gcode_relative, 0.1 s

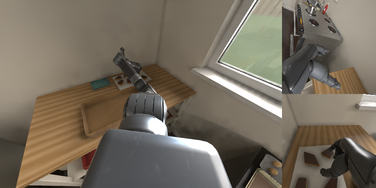R 151 -810 113, 7 -52 -85, -98 -21 4, 40, tips 15 9 125, 16 84 125, 6 44 74, -10 41 66, -21 39 59. L 440 32 302, 46 -81 -36, -84 -53 12, 96, tips 15 12 123, 21 -106 124, 4 -106 125, -13 -107 122, -28 -104 102. Base. Head -82 45. Camera 14 -83 559, 8 -70 -71, -99 -14 2

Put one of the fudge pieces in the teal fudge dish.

T1 G91 G1 X-9.3 Y-3.6 Z-4.4 A-0.1 B-0.3 C-3.8 S28.1
T1 M100 (thumb) -1.0 -16.7 1.7
T1 M100 (index) -1.0 13.9 0.6
T1 M100 (middle) 0.0 0.0 3.9
T1 M100 (ring) 0.0 -0.8 2.3
T1 M100 (little) 0.5 -1.0 3.3
